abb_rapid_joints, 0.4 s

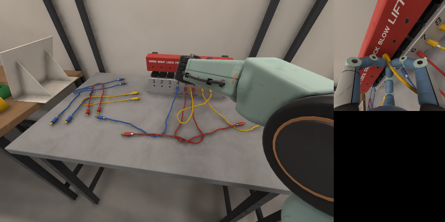R joints -25 18 78 -75 26 -101, 723 214 1027, 90 0 -43, -43 0 -90, 10, tips 0 -16 132, 10 8 135, -8 5 133. Torso joints 66. Base. Camera 94 222 1318, 74 11 -66, 14 -99 0
MoveAbsJ [-25.3,18.0,78.3,-74.9,25.5,-101.2], vmax, fine, tool0;
g_MoveTo 9.6;
Set_thumb [0.0,-16.2,131.8];
Set_index [9.9,8.0,135.1];
Set_middle [-8.1,4.9,133.1];
Set_torso [66.0];
Set_base [0.0,0.0,0.0];

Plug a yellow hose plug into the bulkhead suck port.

MoveAbsJ [-25.5,17.6,78.9,-74.8,25.7,-101.1], vmax, fine, tool0;
g_MoveTo 4.5;
Set_thumb [0.0,-1.5,122.7];
Set_index [-10.2,-5.6,114.1];
Set_middle [10.1,-5.7,115.1];
Set_base [-0.3,0.0,0.0];
